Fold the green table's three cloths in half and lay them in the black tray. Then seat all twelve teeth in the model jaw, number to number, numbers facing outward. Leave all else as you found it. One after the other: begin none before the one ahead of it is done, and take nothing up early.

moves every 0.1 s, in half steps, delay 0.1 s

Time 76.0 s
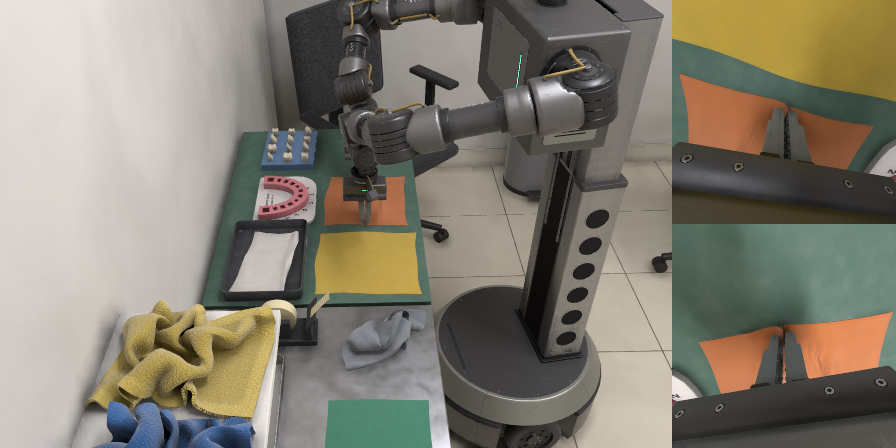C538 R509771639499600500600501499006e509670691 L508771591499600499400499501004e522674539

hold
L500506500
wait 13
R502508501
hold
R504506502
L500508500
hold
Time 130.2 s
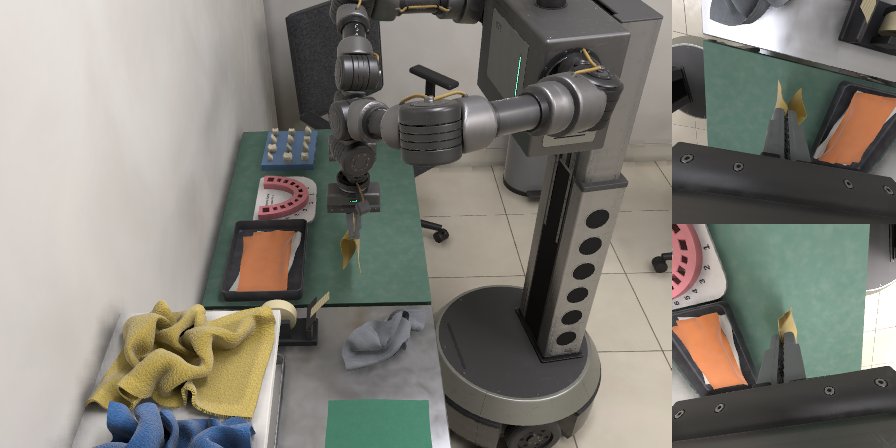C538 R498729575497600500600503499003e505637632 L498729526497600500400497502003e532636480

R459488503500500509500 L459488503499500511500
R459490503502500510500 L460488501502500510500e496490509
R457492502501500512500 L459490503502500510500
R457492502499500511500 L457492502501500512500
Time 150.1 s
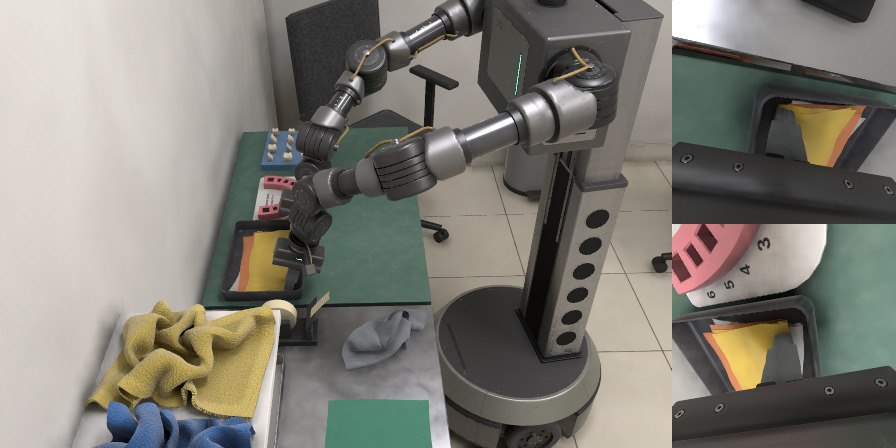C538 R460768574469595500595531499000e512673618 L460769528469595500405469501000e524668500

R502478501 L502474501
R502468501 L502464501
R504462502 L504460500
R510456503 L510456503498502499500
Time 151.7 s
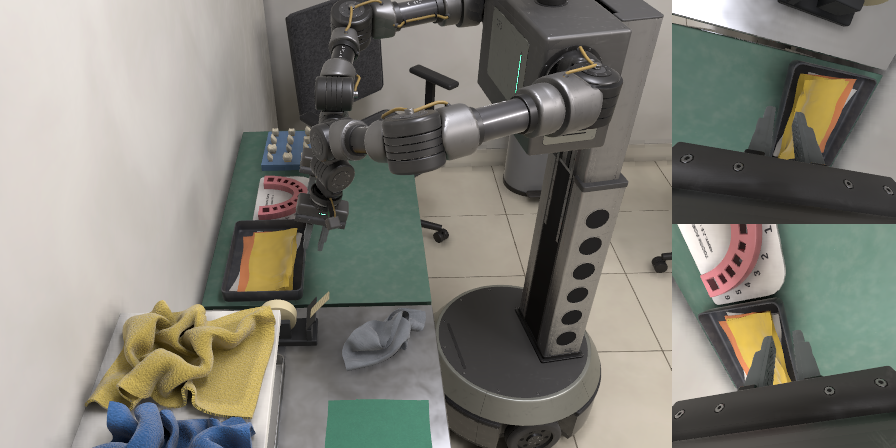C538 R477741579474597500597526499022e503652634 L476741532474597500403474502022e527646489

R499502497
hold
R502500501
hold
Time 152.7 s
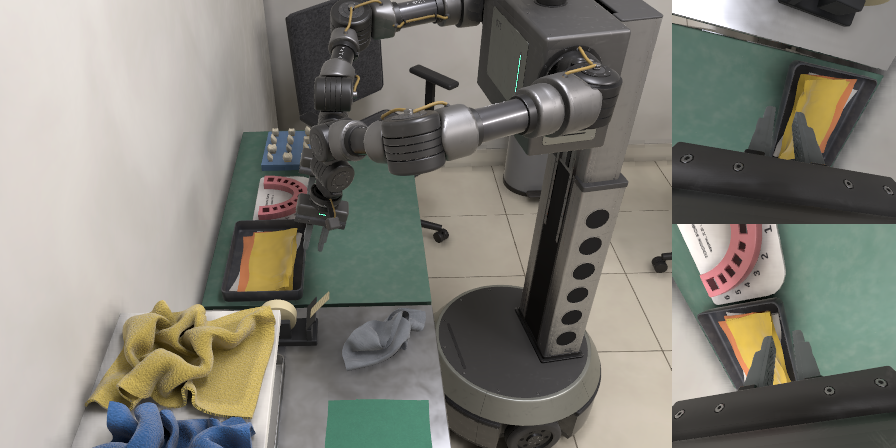C538 R476742579475597500597525500022e503652634 L477741531475597500403475502026e527646487

R490500511500488496515 L541498480500500496510
R488502516501486494500 L553496472501500494500
R486502520503484493512 L563494466500498491512
R485502522504480491500 L572494461500500491500
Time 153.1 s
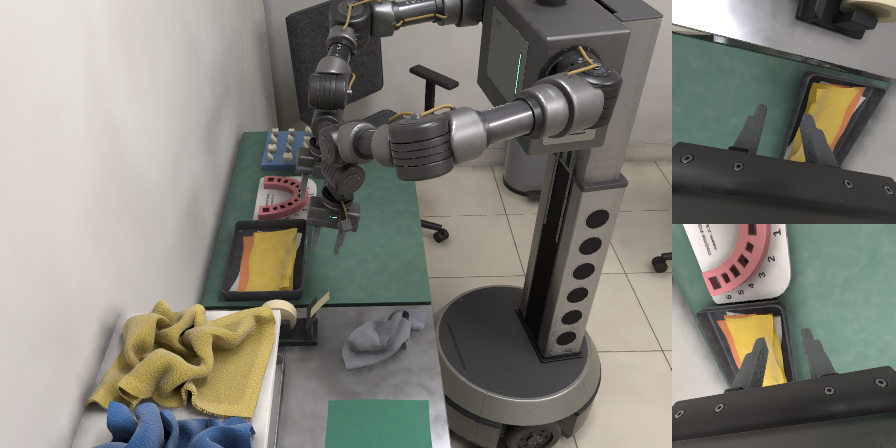C538 R474742582478598499597522509047e502652637 L486741527479598501402479501048e531645480

R482502524503478490513 L577494459500500491513
R481502526503476490500 L582496457498500490500
R481502526503476490514 L585494456499500488513
R483502527503476490500 L588494456499500488500
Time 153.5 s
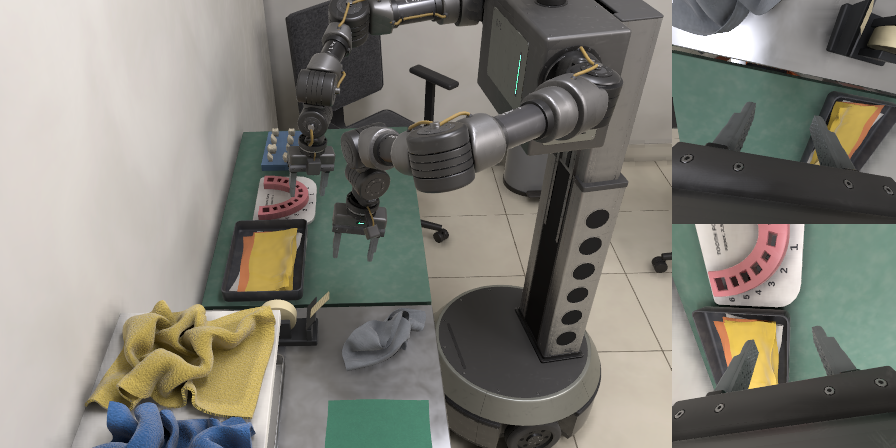C538 R470742587486599499596514525072e502651640 L503739518485599500401485501073e539643469

R482502529503476490512 L589494454501500489512e547488447
R481502526503478490500 L584494454501500489500
R482502524503478490510 L580494458501498489510
R483500523502480492500 L574494462499500488500
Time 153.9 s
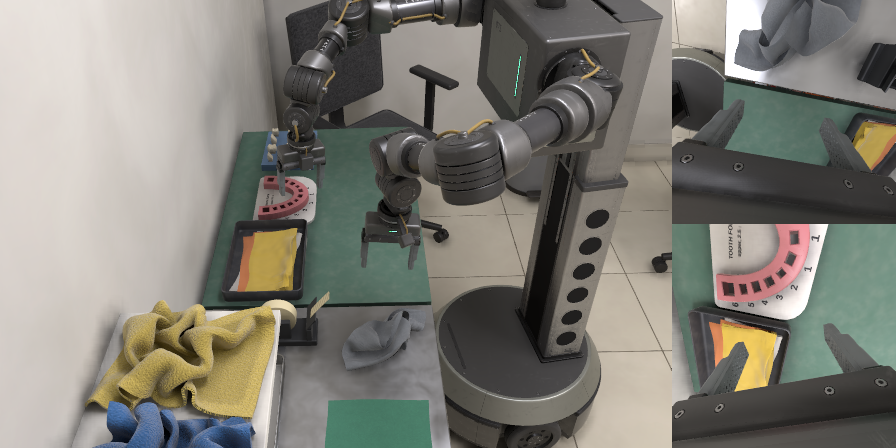C538 R466743592493600499591507542097e502651640 L521738509492600500400492501097e550642458

R485502522502482492507 L567496466500500491507
R486502520503484495500 L559496470499500493500
R490500515502486496500 L547496476499500493500
R493500510502490496500 L533498482
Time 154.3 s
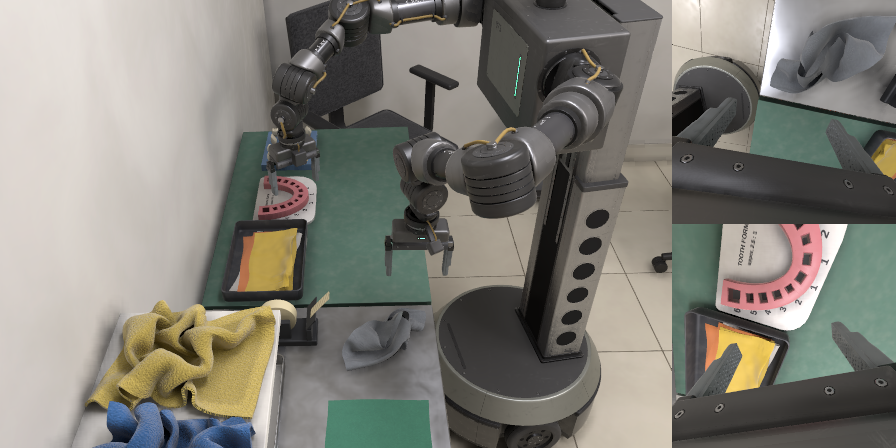C538 R463743596499600500585501553108e502651639 L535737502498600500400498501108e558642451

R495502506 L520498490
R498502504501498498500 L511500496501500498500
hold
L500500500
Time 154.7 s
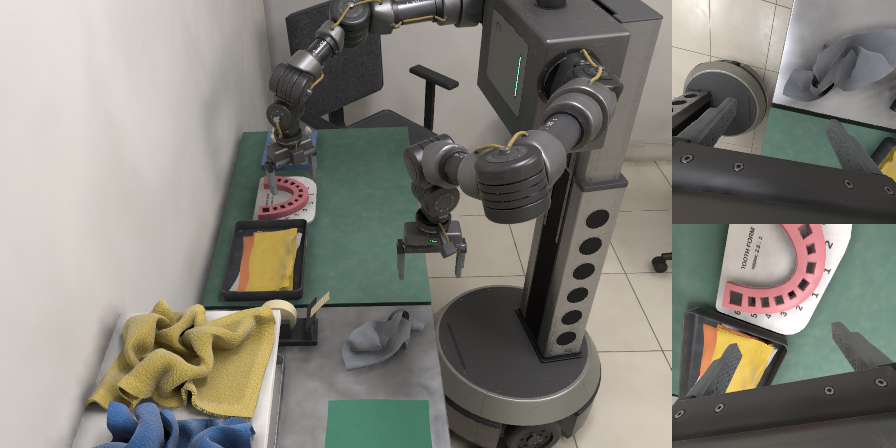C538 R462743598500600500583500556108e502651638 L539737500500600501400500501108e560642450

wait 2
R501500503 B500500501
R500500504 L501500498 B500500503
R499500506500502500500 L504500497 B500500505
R499500506 L506500496500498500500 B500500507
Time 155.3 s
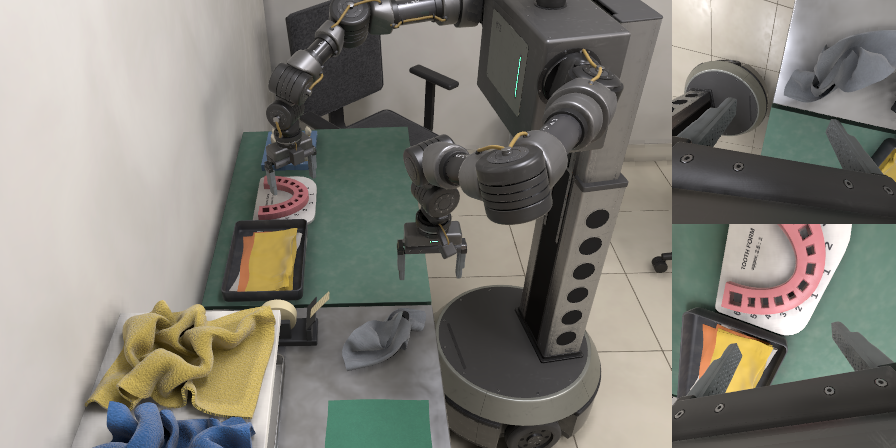C538 R462743597500600500582500557108e502651638 L539737500500600501400500500108e562642449

R502500510500502500500 L507500495 B500500508
R502500514500502500500 L505500494500498500500 B500500510
R500500518500504500500 L504498495 B500500512
R501500521500504500500 L506498496500498500500 B500500514
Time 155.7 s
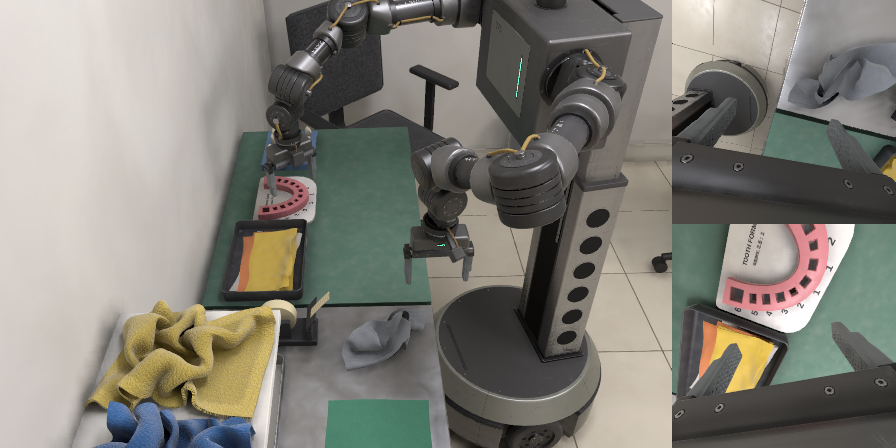C538 R462744596500600500582500557108e500651637 L543737496500600501400500497108e567642446

R501498525500504500500 L506500496 B500500515
R501498529500504500500 L506500496500498500500 B500500516
R500500533500506500500 L505500498 B500500517
R501500536500506500500 L504500497 B500500519
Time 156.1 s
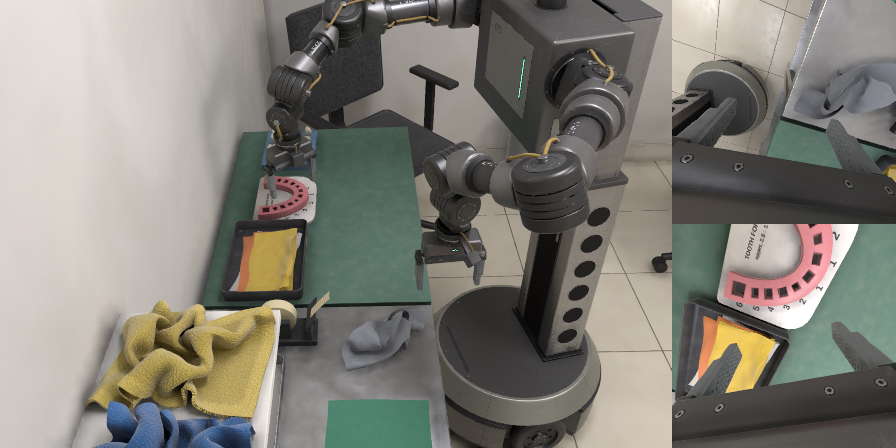C538 R462743594500600500581500559108e497650638 L549737492500600501400500491108e576642443

R502500538500508500500 L504500497500498500500 B500500521
R501500540500508500500 L506500496 B500500521
R501500545500508500500 B500500522
R501500549500508500500 L503500499 B500500523
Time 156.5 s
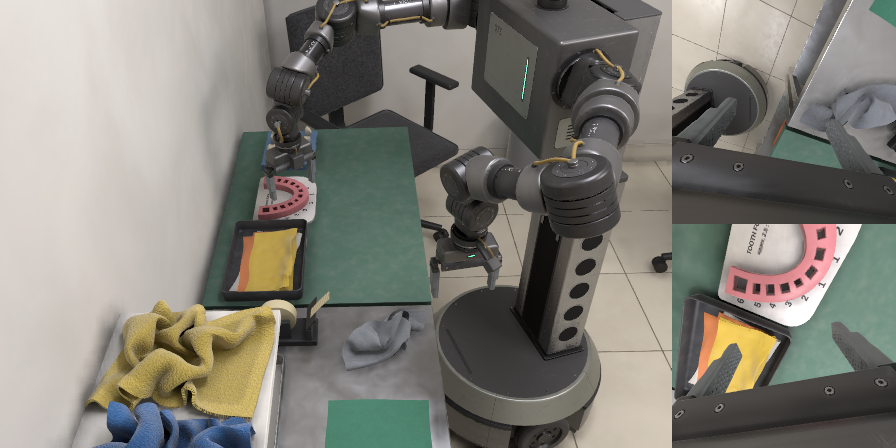C538 R462744592500600500581500559108e492650639 L557737487500600501401500484108e587643440

R501500549500508500500 L503498499 B500500524
R503500550500510500500 L503498499498498499500 B500500524
R502498552500510500500 L503500499 B500500524
R501498554500510500500 L503500499500500500500 B500500524
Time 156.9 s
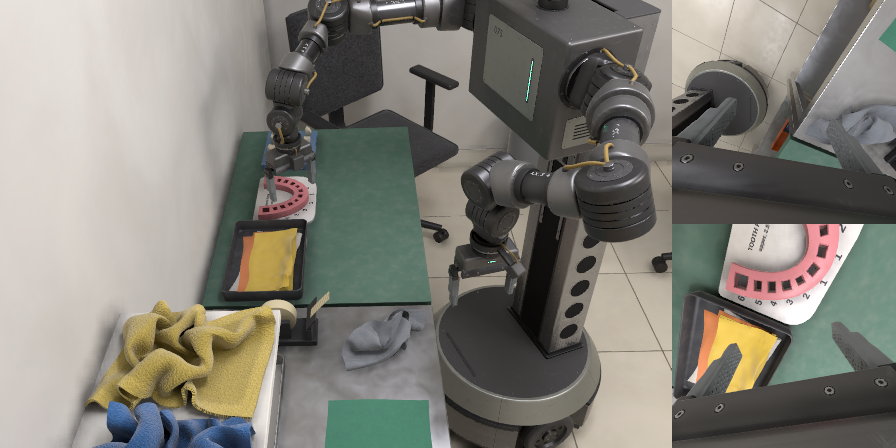C538 R462744591500600500580500559108e488650641 L565737483500600500403500476108e598642438

R500500555500508500500 B500500524
R500500555501510498500e498492550 Le504500497 B500500524
R501500554501510498500 B500500524
R501500554500510500500 B500500524
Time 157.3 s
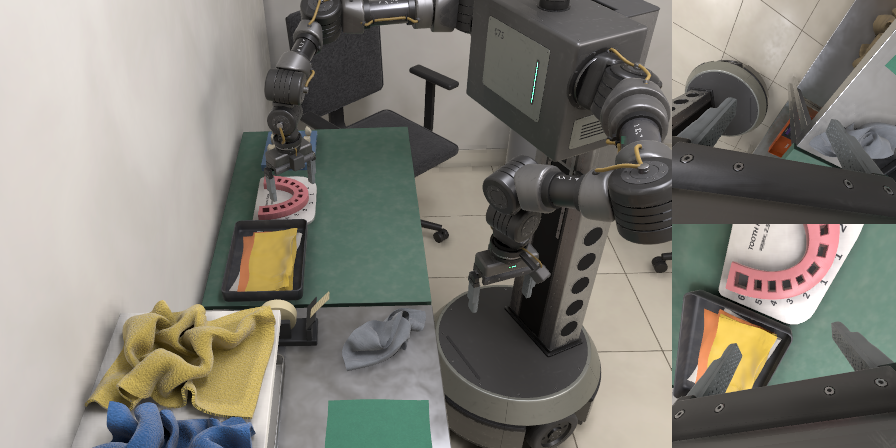C538 R462743591500600500580500559108e484649642 L574737479500600500405500469108e611643437

R501500554500510500500 L497500501 B500500522
R501500554500508500500 B500500522
R502500552500508500500 B500500521
R501500549500508500500 L499500502 B500500521
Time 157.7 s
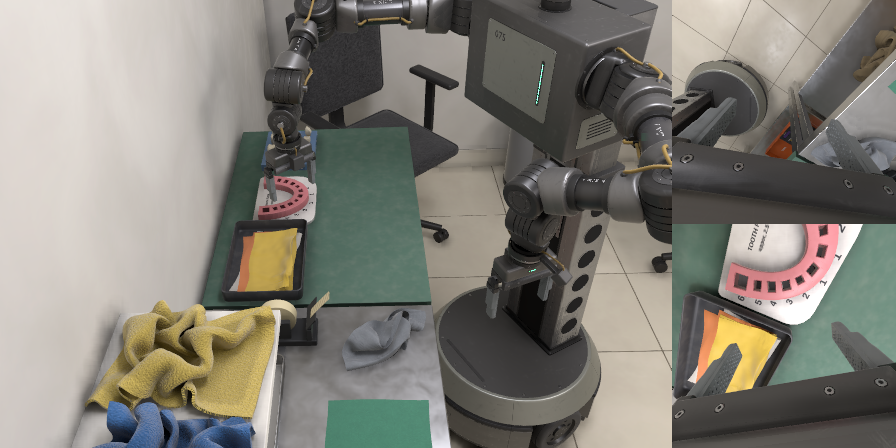C538 R462744592500600500580500560108e480649644 L581737476500600500407500463108e621643436

R500498547500510500500 L497500501 B500500520
R501500545500508500500 L496500500 B500500518
R501500545500508500500 L495500502500502500500 B500500517
R502500543500508500500 L494500504 B500500515
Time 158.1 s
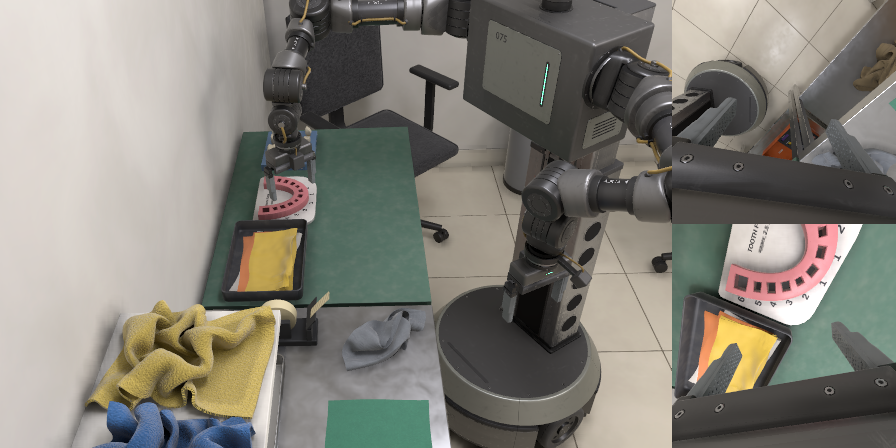C538 R462743592500600500581500559108e478649645 L588737474500600500410500457108e629643437

R502500538500506500500 L495500502500502500500 B500500514
R501500536501506498500 L495500502 B500500512
R501500531501506498500 L495500502500502500500 B500500511
R500500529500506500500 L495500502 B500500509
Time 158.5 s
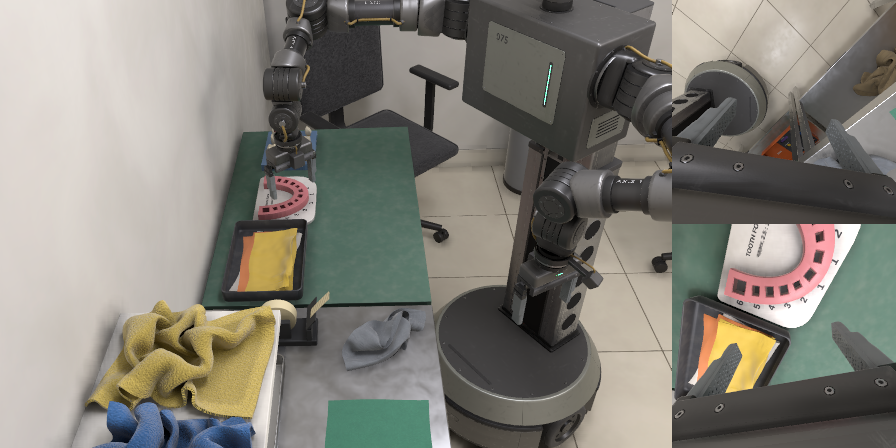C538 R462743594500600500581500558108e476649647 L591737473500600500411500455108e633642437

R500500524500504500500e501490521 L495500502 B500500507
R501500521500504500500e502494519 L492500503500502500500 B500500505
R501500516e501498516 L492500503
R500500513500502500500 L493500501500502500500 B500500501
